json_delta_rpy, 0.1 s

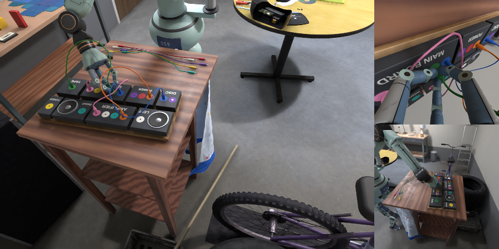R 615 -26 928, 39 54 -74, 40 62 67, 4, tips 0 -6 141, 9 8 146, -10 7 146. Base. Camera 1146 456 1478, -60 -21 -77, -27 96 -5

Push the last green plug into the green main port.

{"arm": {"position": {"x": -0.2, "y": 0.2, "z": 4.1}, "grip": 0.15, "thumb": {"thumb_x": 0.0, "thumb_y": -6.7, "thumb_z": 5.5}, "index": {"index_x": 7.4, "index_y": 4.3, "index_z": 9.5}, "middle": {"middle_x": -7.5, "middle_y": 4.1, "middle_z": 9.5}}}
